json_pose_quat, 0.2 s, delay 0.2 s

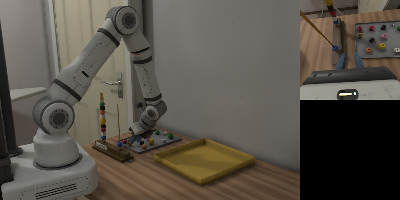R 433 178 78, -15 64 -76, 98 22 0, 27. Base. Camera -159 -1109 614, 45 86 -24, 88 -47 -3
{"arm": {"position": [0.433, 0.178, 0.078], "rotation": [0.274, -0.586, -0.731, -0.217], "gripper": 0.027}, "base": [0.000, 0.000, 0.000]}

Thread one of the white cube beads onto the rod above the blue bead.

{"arm": {"position": [0.523, 0.211, 0.071], "rotation": [0.273, -0.591, -0.727, -0.218]}}
